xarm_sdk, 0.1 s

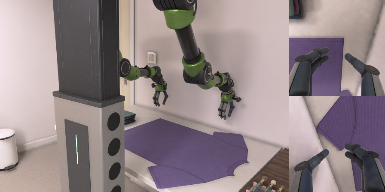R 717 -248 128, 0 0 -100, -96 29 0, 40, tips 0 -29 146, 12 28 147, -12 28 147. L 703 200 128, 0 -1 -100, 97 -24 0, 40, tips 0 29 145, 12 -28 147, -12 -28 147. Base. Camera -679 -652 590, 79 57 -25, 59 -81 1
right.set_servo_cartesian([717.2, -247.8, 128.2, -179.8, 0.0, -106.8])
right.set_gripper_position(269)
right.move_thumb(0.0, -29.2, 145.6)
right.move_index(11.5, 27.8, 146.6)
right.move_middle(-11.5, 27.8, 146.6)
left.set_servo_cartesian([702.8, 200.1, 127.7, 180.0, 0.3, 76.2])
left.set_gripper_position(267)
left.move_thumb(0.0, 28.8, 145.3)
left.move_index(11.5, -27.9, 146.8)
left.move_middle(-11.5, -27.9, 146.8)
base.move(0.0, 0.0, 0.0)

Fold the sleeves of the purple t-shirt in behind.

right.set_servo_cartesian([716.0, -247.6, 102.0, -179.9, -0.1, -106.8])
right.set_gripper_position(272)
right.move_thumb(0.0, -28.6, 145.9)
right.move_index(11.5, 28.1, 146.7)
right.move_middle(-11.5, 28.2, 146.7)
left.set_servo_cartesian([702.6, 200.7, 101.6, 179.9, 0.3, 76.2])
left.set_gripper_position(268)
left.move_thumb(0.0, 28.6, 145.2)
left.move_index(11.5, -27.5, 146.1)
left.move_middle(-11.5, -27.5, 146.1)
